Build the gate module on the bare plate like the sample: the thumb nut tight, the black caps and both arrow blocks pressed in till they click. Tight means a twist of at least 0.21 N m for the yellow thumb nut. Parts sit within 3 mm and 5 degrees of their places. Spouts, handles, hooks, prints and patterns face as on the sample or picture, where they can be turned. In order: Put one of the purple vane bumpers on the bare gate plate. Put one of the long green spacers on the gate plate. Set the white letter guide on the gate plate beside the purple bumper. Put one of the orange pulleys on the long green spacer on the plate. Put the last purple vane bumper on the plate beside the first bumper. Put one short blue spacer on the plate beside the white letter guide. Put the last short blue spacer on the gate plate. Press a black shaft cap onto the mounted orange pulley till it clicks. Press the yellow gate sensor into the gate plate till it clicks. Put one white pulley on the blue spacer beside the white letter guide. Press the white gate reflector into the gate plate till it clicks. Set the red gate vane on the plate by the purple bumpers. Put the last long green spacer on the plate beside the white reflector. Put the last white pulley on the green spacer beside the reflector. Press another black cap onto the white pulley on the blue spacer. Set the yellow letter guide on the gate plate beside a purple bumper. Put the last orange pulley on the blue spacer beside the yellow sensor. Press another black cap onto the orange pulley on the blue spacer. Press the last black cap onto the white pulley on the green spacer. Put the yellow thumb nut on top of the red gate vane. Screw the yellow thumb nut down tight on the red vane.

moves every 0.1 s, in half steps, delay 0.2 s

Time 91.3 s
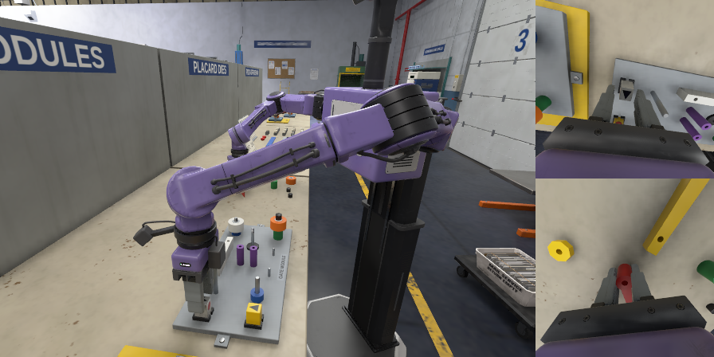C520 R474608515500600500596500528025e514528584 L470599349500600500516500599037e549514354

L500530502
L498516500
hold
hold
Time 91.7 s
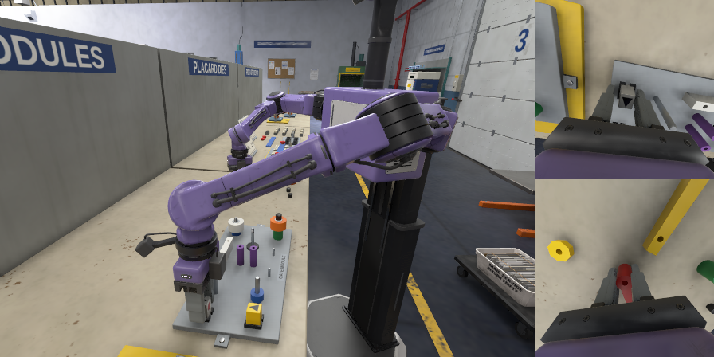C520 R474608515500600500596500528025e514528584 L470605349500600500516500599037e548517354

L500500500500500500464
hold
hold
hold
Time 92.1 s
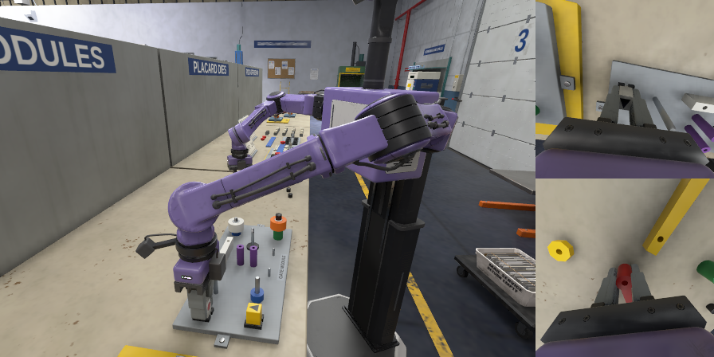C520 R474608515500600500596500528025e514527584 L470605350500600500516500599021e547518354

hold
hold
L500502496
hold
hold
L500500496
L498496496
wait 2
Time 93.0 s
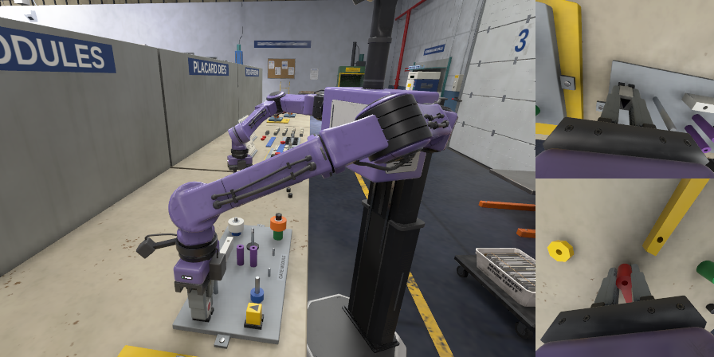C520 R475608515500600500596500528025e514528584 L470605350500600500516500599021e547518354

hold
hold
L500490496
L500482496
L500476496
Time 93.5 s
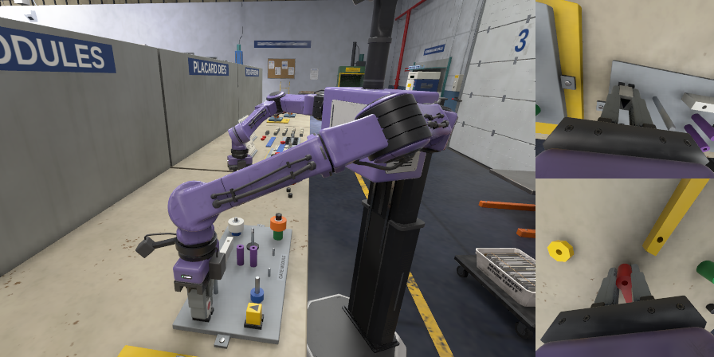C520 R475608515500600500596500528025e514528584 L470605350500600500516500599021e547517354

L500478498
L500484500
hold
hold
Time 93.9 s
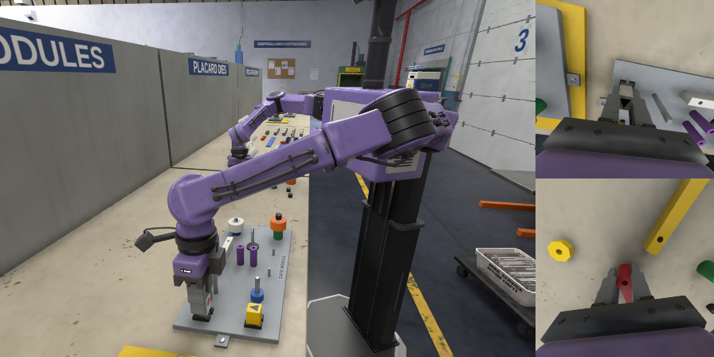C520 R474608515500600501596500528025e514528584 L470601349500600500516500599021e548515354

hold
L498510502
L498520506500502500500
L498524506
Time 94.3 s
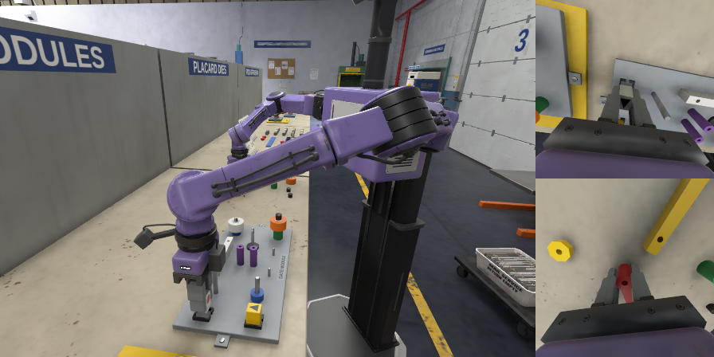C520 R474608515500600501596500528025e514528584 L470600349500600500516500599021e548515354

L498522502
L500520500
L500524500
L498528500
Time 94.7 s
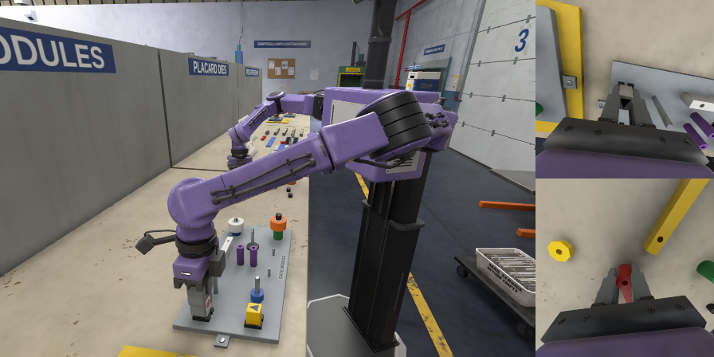C520 R475608515500600500596500528025e514527584 L470604350500600500516500599021e548517354

L498522500
L498526500
L498528500
L498530500
